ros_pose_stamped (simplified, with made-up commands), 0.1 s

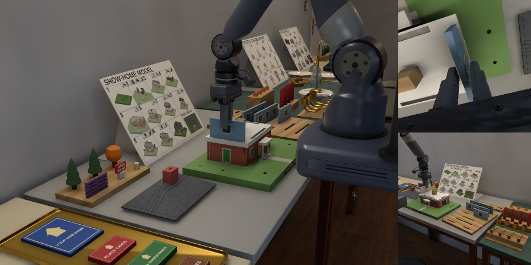R 412 -10 146, 0 0 -100, 3 100 0, 19. Base. Camera -77 1117 509, 44 -85 -30, -89 -45 -1
pose: {position: {x: 0.4122, y: -0.0105, z: 0.1455}, orientation: {x: -0.014, y: -1.000, z: 0.002, w: 0.000}}
gripper: {position: 0.0190}
base: {forward: 0.0000, left: 0.0000, turn_left: 0.000}

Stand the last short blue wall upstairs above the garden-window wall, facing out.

pose: {position: {x: 0.4120, y: -0.0105, z: 0.1590}, orientation: {x: -0.014, y: -1.000, z: 0.001, w: 0.000}}
base: {forward: 0.0000, left: 0.0002, turn_left: 0.000}
